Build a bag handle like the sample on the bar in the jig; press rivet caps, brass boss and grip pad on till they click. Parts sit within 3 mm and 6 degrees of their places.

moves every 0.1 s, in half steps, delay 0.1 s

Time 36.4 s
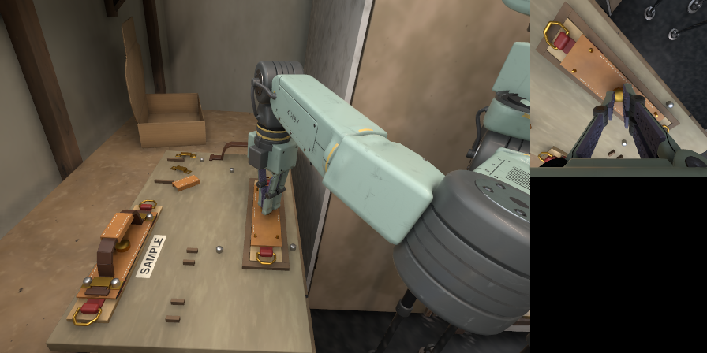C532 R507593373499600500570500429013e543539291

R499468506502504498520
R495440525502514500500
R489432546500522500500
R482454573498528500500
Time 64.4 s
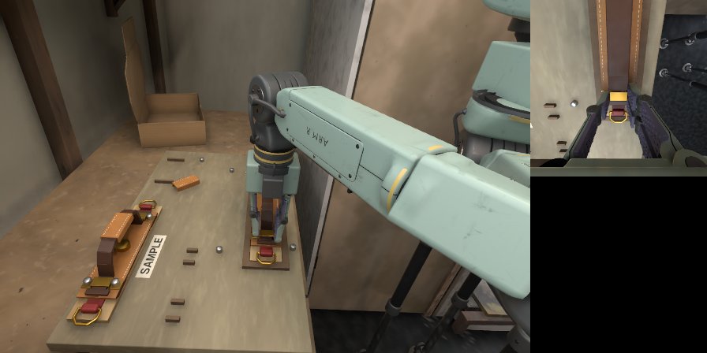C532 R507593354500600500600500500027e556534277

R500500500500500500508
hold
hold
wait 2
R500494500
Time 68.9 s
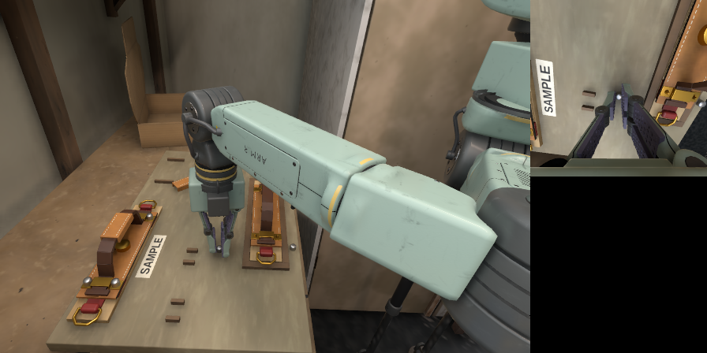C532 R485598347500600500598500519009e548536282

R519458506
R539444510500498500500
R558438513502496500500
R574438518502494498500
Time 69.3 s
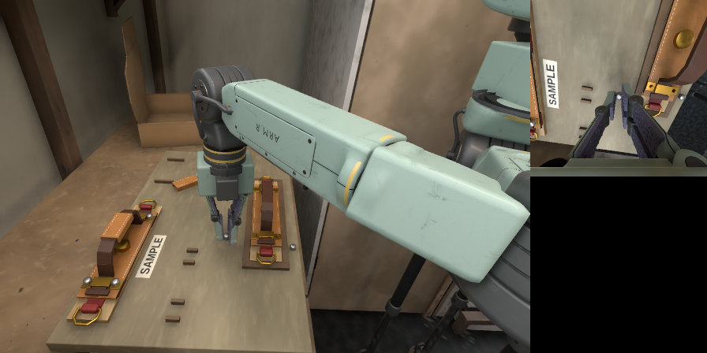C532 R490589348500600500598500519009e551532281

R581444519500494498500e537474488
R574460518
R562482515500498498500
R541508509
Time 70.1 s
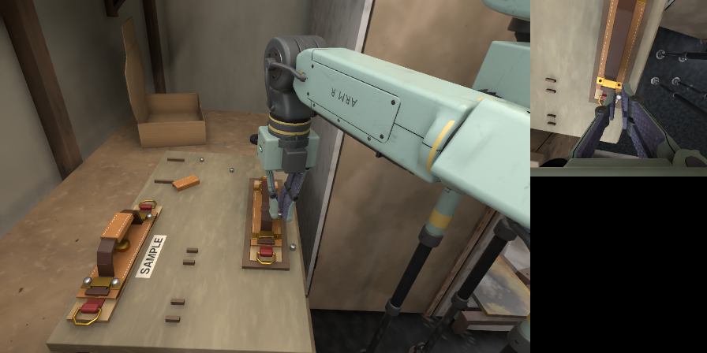C532 R512583353500600500597500524009e560527277

R500518500
hold
hold
R500500500
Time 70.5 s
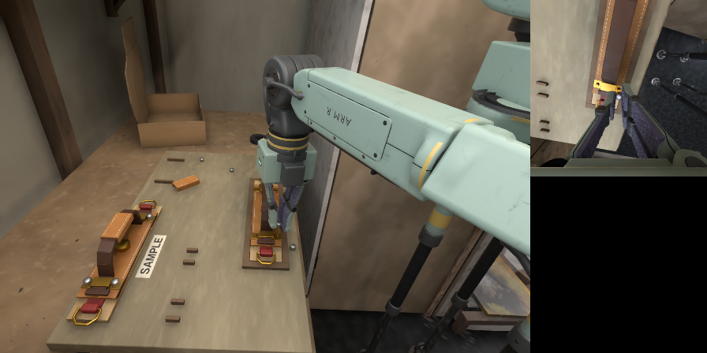C532 R512587353500600500597500524009e560529277

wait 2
R500504500
R500510500
R500520500
R500526500
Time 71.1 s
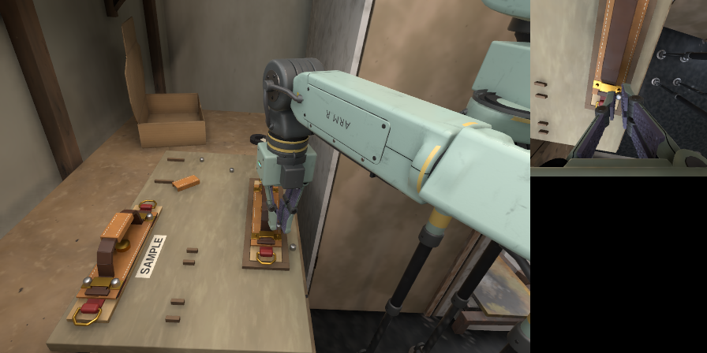C532 R512589353500600500597500524009e560529277

R500522500
R500512500
R498506500
hold
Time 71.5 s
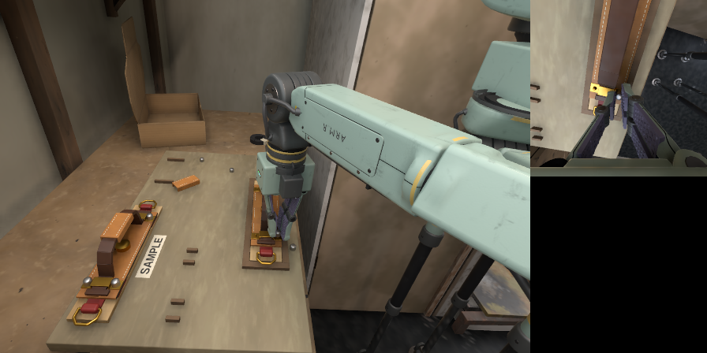C532 R512593353500600500597500524009e559531276

hold
R498500500502500500510
R498500500502500500508
hold
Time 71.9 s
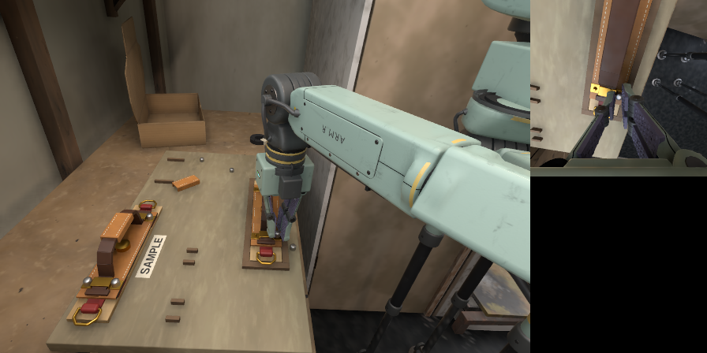C532 R512593353500600500597500524012e559532276

hold
R502498500
R502492500
R502486500
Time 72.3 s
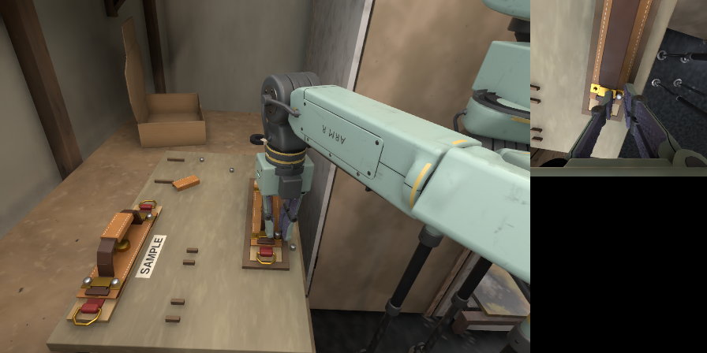C532 R512593353500600501597500524017e560532276

R508488501
R517492504
R519500506
R515508506
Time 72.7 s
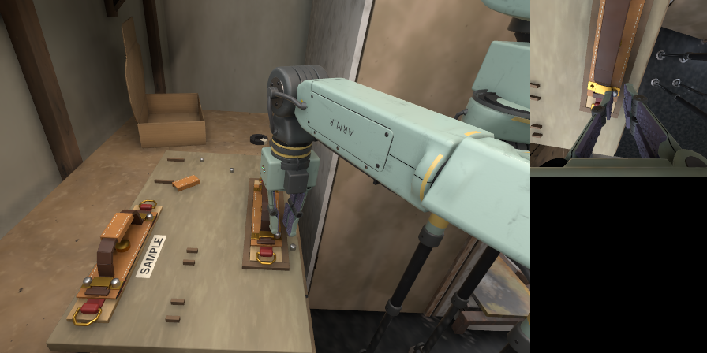C532 R515590354500600500597500524017e561530276

R510520503
R506528501
R506528501
R506532501
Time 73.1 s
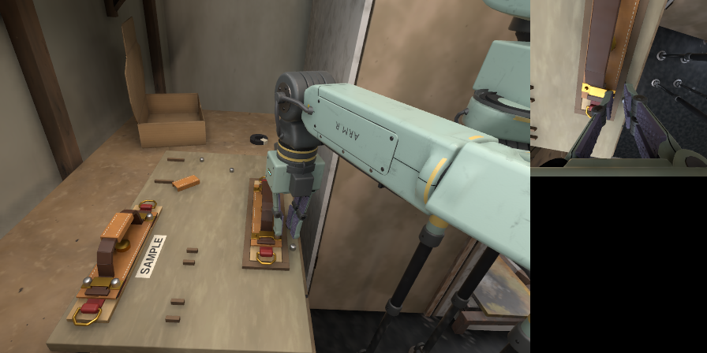C532 R516592355498600500597501524017e561531276

R506534501
hold
hold
R506526501501500492500
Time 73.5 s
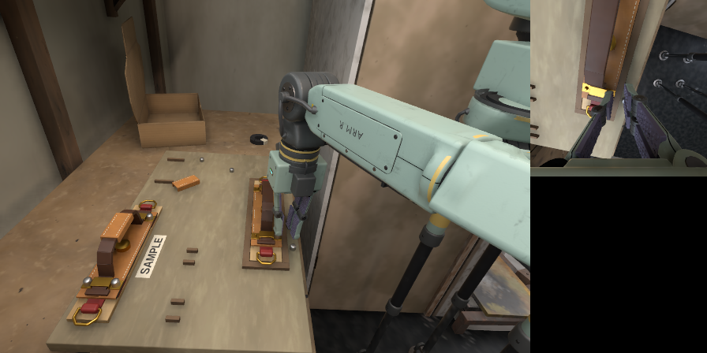C532 R516593355497600500597503524017e561531276

R506518501
R506494501
R504468504501500494503
R493440513502496496500
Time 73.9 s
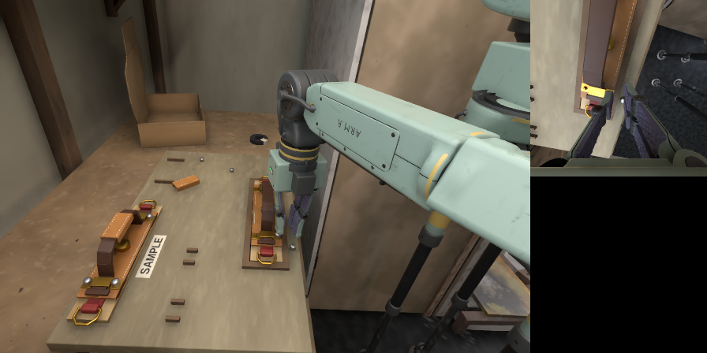C532 R517591355499600500597501524017e561530276

R485430528502494498500
R474444553500490498500
R462462575500484500500e422476555
R454480590500480500500e405498565
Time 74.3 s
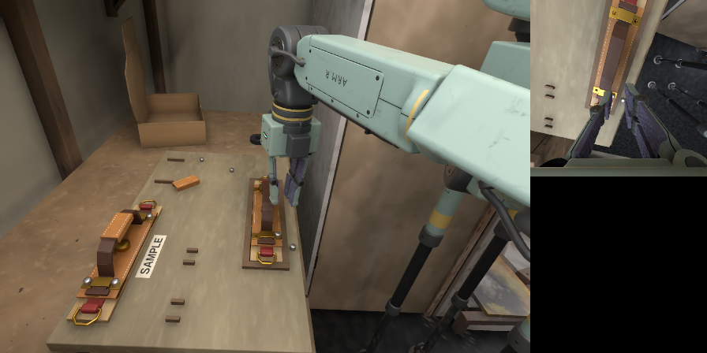C532 R513578363500600500595500530020e556523281

R450494594500480500500e408494575
R451500596500480500500e413502580
R451500598500480502500e417516582
R451502596502480502500e429508585
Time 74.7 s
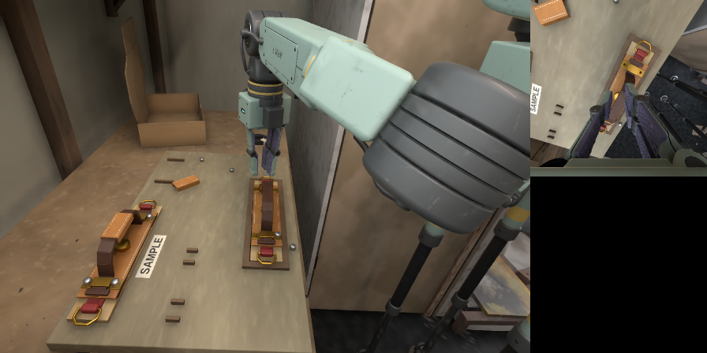C532 R502576384501600500589500545020e535522298

R451502596502480502500e444494587
R449504596500480502500e450494592
R450512594500480502500
R457530581500482502500
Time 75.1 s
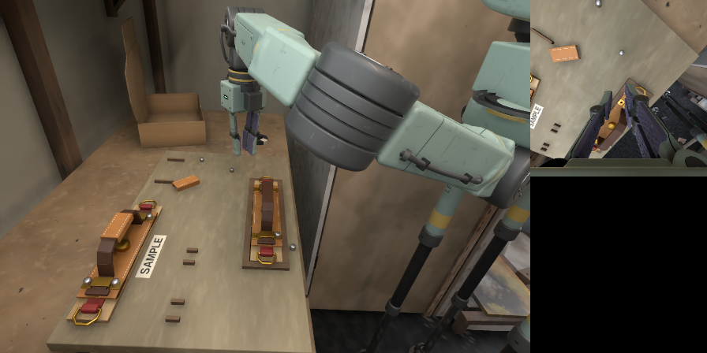C532 R491577405501600500582500558020e522522318

R465548566502486502500
R477558541502492502500
R488558517502496502500
R494540505
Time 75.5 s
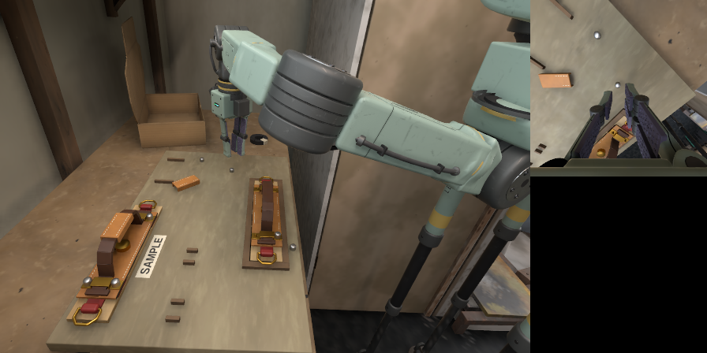C532 R485587418501600500576500565020e515526332

R498522500
R500510500
hold
hold
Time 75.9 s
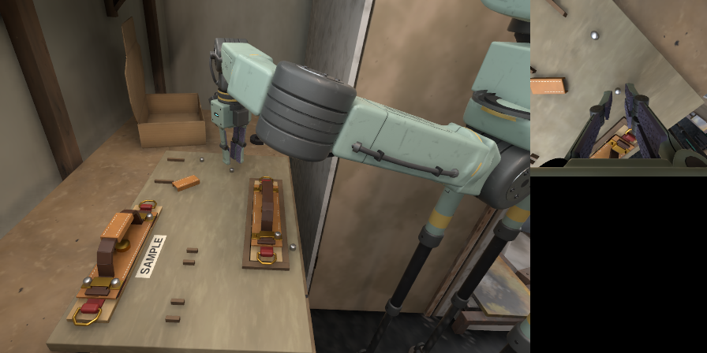C532 R484592418500600500576500565020e514529332

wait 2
R500504498
R500510498
R500522498
R500530498
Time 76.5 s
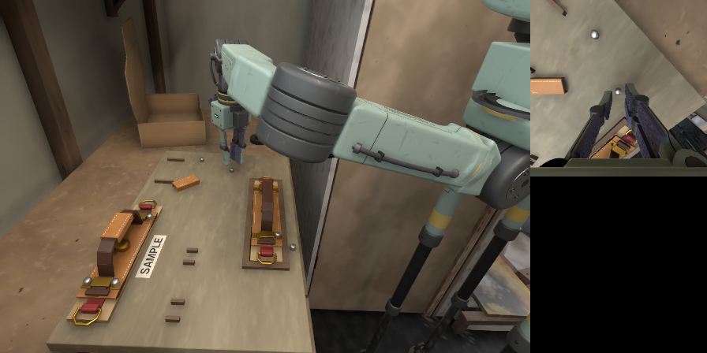C532 R484593418500600500576500565020e514529332

R500524500
R500514500
R500506500
hold
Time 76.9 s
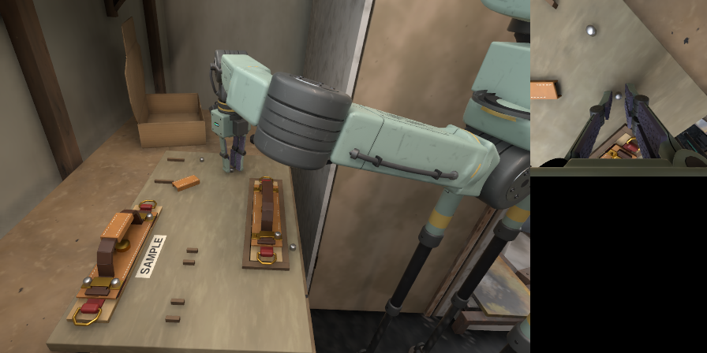C532 R484598418500600500576500565020e513532332

R500500500500500500480
hold
hold
hold
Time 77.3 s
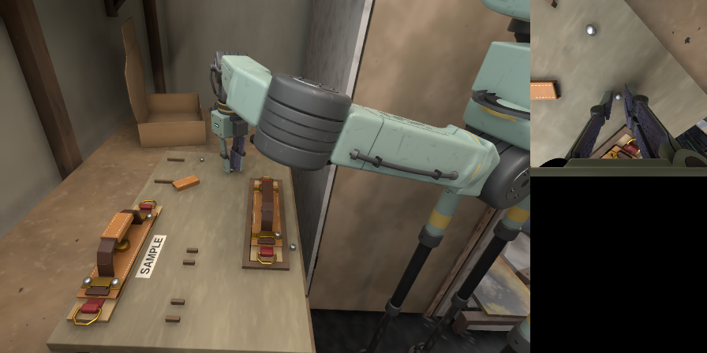C532 R484598418500600500576500565016e513532332

hold
hold
hold
hold
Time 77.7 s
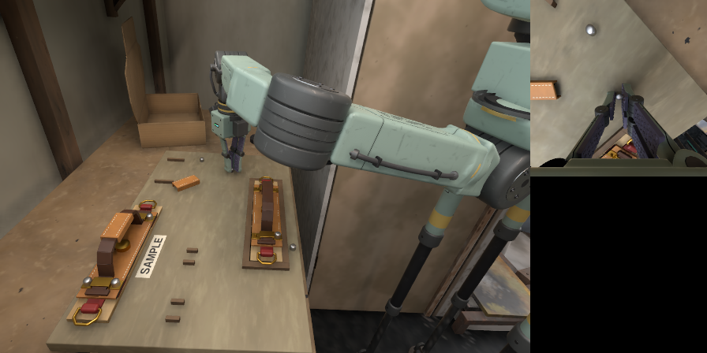C532 R484598418500600500576500565009e513532332

hold
hold
R500494500
R502486498500498500500
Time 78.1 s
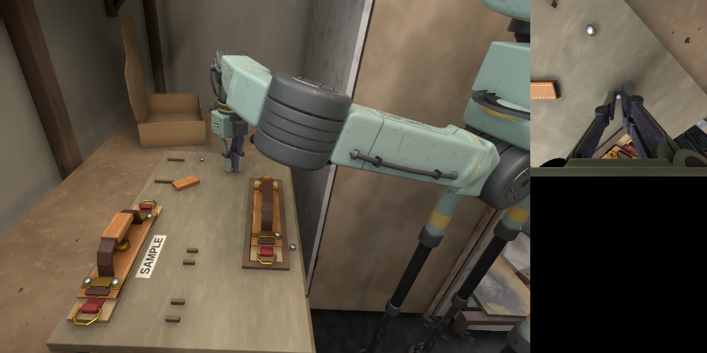C532 R484598418500600500576500565009e513532332

R507470489500490500500
R516454478500482500500
R529448458498476500500
R543452439498470498500e529480438
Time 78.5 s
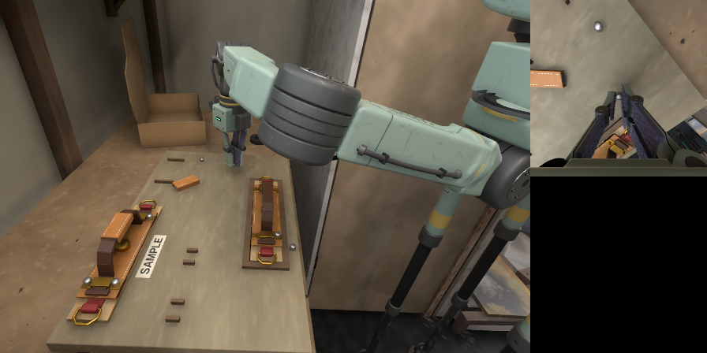C532 R486592415500600501571500570009e515528329

R552470426500468498500e531506420
R551488422500468498500e537506419
R546496430500468498500e540496431
R536500448500470498500
